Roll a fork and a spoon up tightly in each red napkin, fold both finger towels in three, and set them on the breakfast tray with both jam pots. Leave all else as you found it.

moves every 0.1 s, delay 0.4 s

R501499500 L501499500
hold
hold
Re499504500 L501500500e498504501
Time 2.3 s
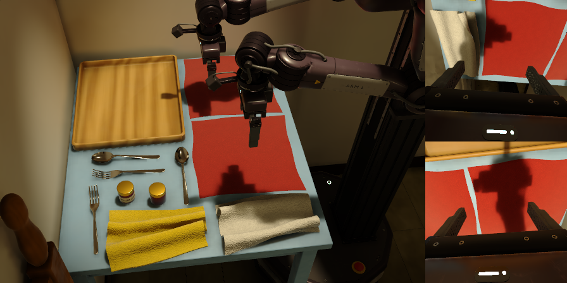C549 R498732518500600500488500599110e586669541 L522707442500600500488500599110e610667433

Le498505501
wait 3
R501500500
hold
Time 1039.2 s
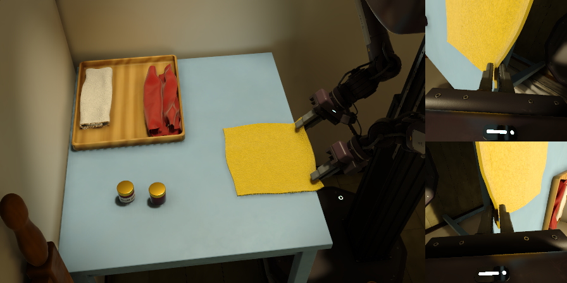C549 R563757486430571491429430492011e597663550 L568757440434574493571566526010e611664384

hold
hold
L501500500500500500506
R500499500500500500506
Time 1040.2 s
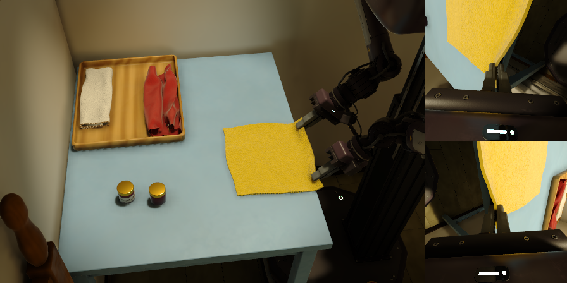C549 R563756486430571491430429492003e598663549 L568757440434574493571566526003e611664384

R500497500501500497500e494499504 L499495499499500498500
R499494500501500494500 L498491499499501495500
R497491500501500491500 L496489499500501491500
R495489500501500488500 L495488500500502489500
R494489499502500486500 L494489500500503488500
R494490499502500486500 L494491500500503487500
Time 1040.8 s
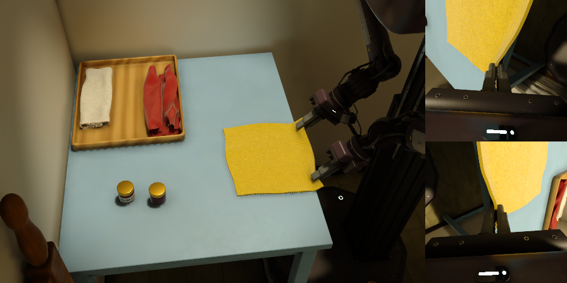C549 R563756486431572492429431492003e597663550 L568756440434575492572565525003e610664383

R493491499501500486500 L493492499500504486500
R493491499501500486500 L493493499500504486500
R492492499501500486500 L492493499500503487500
R491493498501500486500 L492494500500503487500
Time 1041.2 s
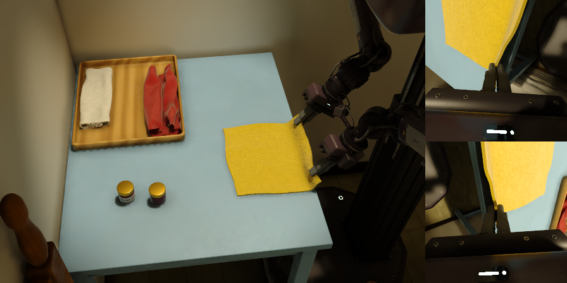C549 R562752486442581493419441491003e592660557 L566752440445583493580555523003e607661376

R491495498502500486500 L491495500501504487500
R491496498502500486500 L491496499501504487500
R490497498501499486500 L490498499501503486500
R489498499501499486500 L489499499501503486500
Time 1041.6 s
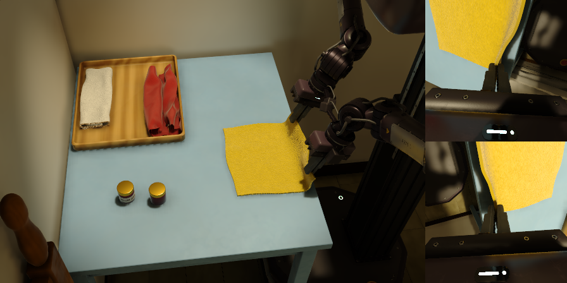C549 R558748486463593495408462490003e588656563 L562748440465593496592536518003e606657369

R488500500502500486500 L488499498502502487500
R487500500502500486500 L488500497502501487500
R487501499502500486500 L488502497501501486500
R487503499502500487500 L487503497501500486500
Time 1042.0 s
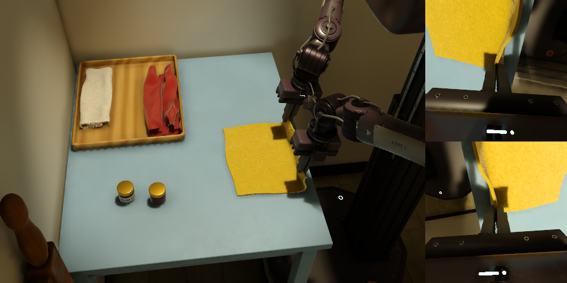C549 R553746485480598498403480489003e595657562 L558746439481598497597519514003e614658372

R487505499502500487500 L487505498501500487500
R487507499502500486500 L488507499501500487500
R489509498502500486500 L488508499501500487500
R490509498502500488500 L490509499501500487500
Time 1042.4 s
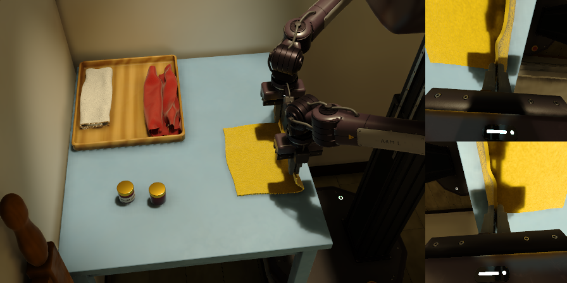C549 R547747484504600500401504488003e606664543 L552747438504600501599496512003e621665393

R492508499501500490500 L493508499501500490500
R495506500501500493500 L495506500501500493500
R498503500
R500500500500500499500 L500500500500500499500
